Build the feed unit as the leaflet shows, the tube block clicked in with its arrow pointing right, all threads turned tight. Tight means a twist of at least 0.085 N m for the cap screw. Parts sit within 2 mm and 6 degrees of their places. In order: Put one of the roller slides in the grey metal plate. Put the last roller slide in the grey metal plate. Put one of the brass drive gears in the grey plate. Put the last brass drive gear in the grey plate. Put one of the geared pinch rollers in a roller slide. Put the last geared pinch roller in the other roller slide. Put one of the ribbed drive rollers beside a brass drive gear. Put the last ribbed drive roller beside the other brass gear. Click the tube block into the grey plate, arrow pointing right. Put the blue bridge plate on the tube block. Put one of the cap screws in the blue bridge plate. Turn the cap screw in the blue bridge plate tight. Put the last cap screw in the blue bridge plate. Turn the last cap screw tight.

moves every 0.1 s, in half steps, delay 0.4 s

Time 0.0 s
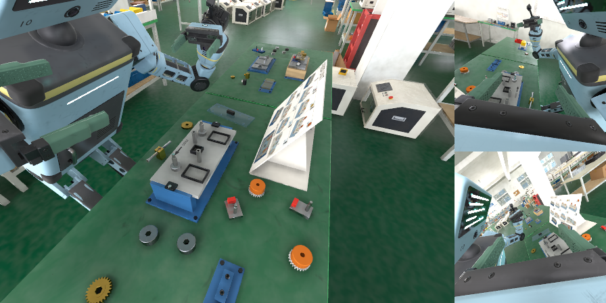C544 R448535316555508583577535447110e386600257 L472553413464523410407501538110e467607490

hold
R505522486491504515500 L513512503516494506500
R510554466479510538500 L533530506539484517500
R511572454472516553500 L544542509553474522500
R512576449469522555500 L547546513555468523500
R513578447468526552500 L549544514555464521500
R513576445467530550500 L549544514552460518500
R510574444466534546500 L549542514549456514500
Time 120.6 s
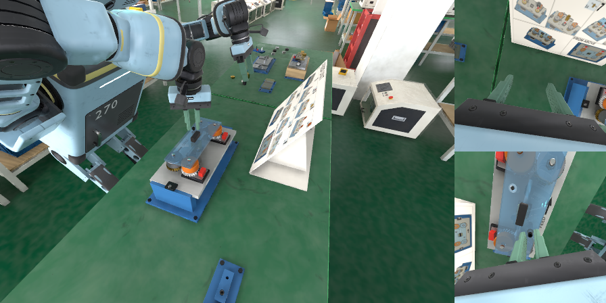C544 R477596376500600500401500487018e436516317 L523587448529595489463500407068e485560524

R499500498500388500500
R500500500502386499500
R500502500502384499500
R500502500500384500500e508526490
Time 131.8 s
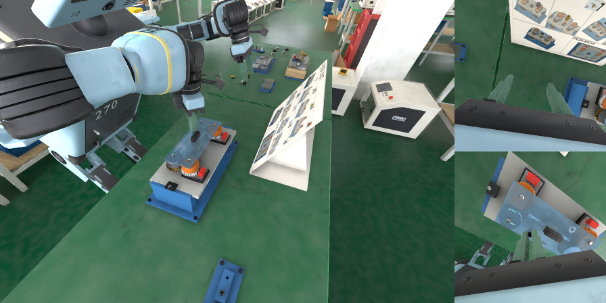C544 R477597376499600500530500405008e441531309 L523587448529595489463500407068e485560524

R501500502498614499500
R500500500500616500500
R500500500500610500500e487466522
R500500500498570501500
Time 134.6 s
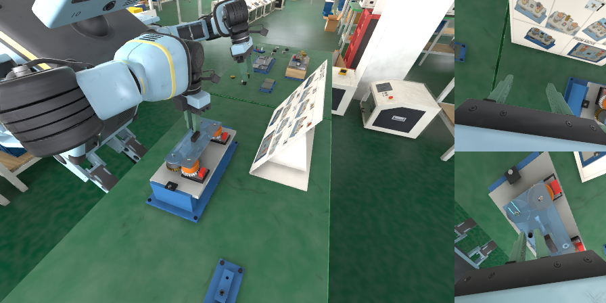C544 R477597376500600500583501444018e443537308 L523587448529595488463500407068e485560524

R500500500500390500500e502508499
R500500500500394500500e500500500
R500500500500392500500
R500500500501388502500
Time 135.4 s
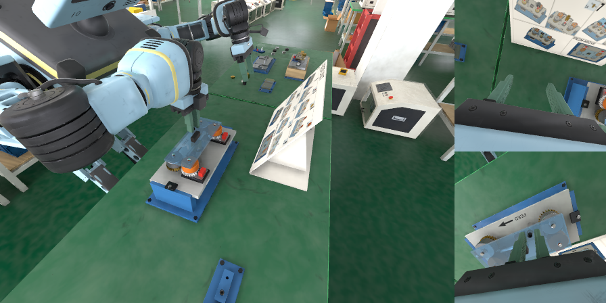C544 R477597376500600500545500589018e444544307 L523587448529595488463500407068e485560524

R500500500500420500500
R501500502500466500482
R500502500500494500500
hold
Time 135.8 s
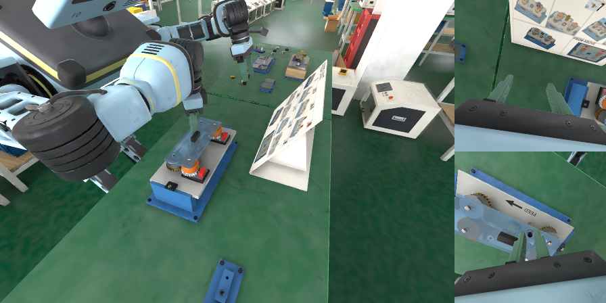C544 R477597376499600500461500592018e445548307 L523587448529595488463500407068e485560524

hold
R500500500500502500500
R500500500500536500500
R500500500500582500500
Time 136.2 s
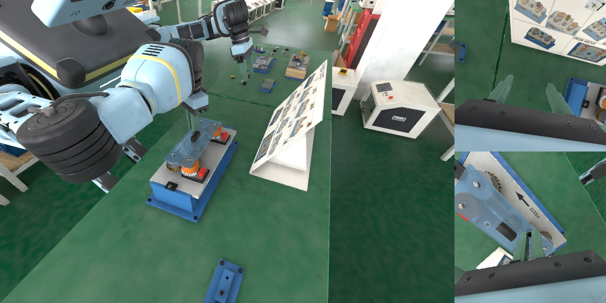C544 R477597376499600500438500579008e445549307 L523587448529595489463500407068e485560524

R500500500500606500500e496480501
R500500500500612500500
R500500500500614500500
R499500502500614500500e497480503
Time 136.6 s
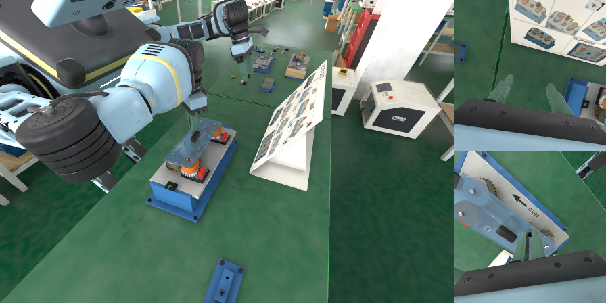C544 R477597376500600500455500589008e445549307 L523587448529595489463500407068e485560524

R499500502500614500500
R499500502500614500500
R499500502500614500500e495476503
R499500502500612500500
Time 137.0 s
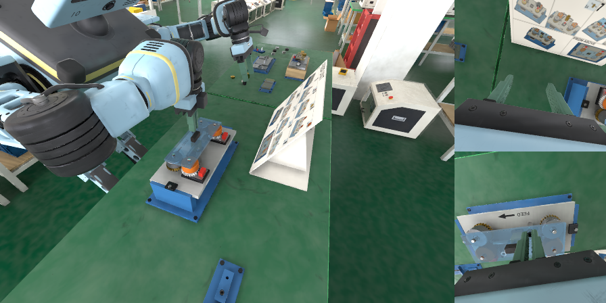C544 R477597376500600500538500592008e445546307 L523587448529595489463500407068e485560524

R501500504500614500500
R501500504500612500500e495478505
R501500504500614500500
R501500504500614500500
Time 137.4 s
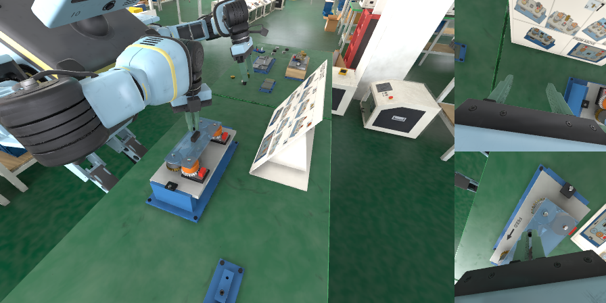C544 R477597376500600500595500530008e443541307 L523587448529595489463500407068e485560524

R501500504500614500500e494472508
R501500504499614498500
R501500504499614498500
R501500504500612500500e492472510
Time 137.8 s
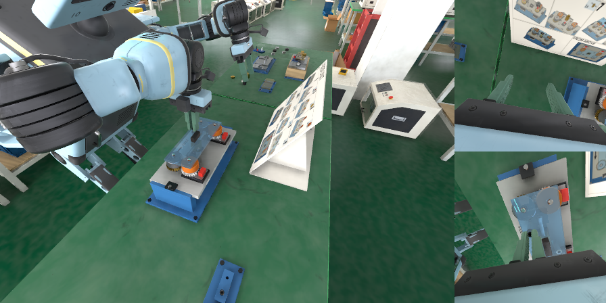C544 R477597376499600500585501448008e442536308 L523587448529595489463500407068e485560524

R502500501500580500500
R502500501500532500500
hold
hold
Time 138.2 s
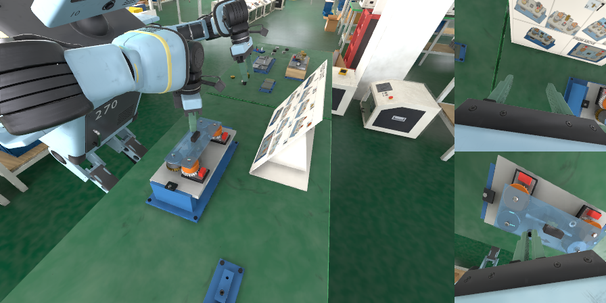C544 R477597376499600500515500401008e441530310 L523587448529595489463500407068e485560524

R502500501499536498500
R502500501499572498500
R502500501500584500500e491474513
R502500501498586501500
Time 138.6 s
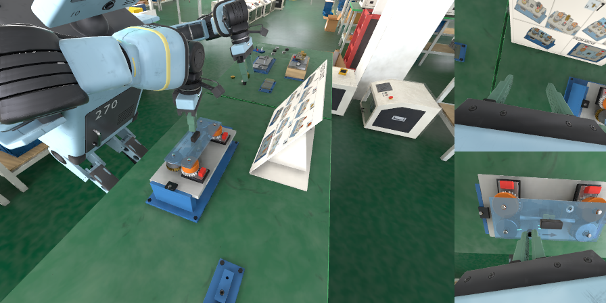C544 R477597376499600500490500401008e440527311 L523587448529595489463500407068e485560524

R500500500498588499500
R500500500499588498500
R500500500500586500500e501498502
R500500500498582501500
